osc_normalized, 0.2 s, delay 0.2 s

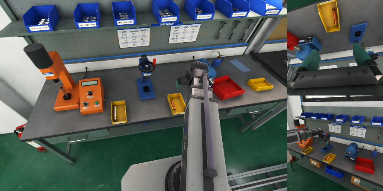R 557 -204 330, 37 -2 -93, 5 100 0, 94. Base. Camera 31 156 906, 64 -11 -76, -18 -98 0

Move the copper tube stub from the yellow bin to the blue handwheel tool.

[0.000, 0.000, -0.124, 0.000, 0.000, 0.000, -1.00, 0.000, 0.000, 0.000]
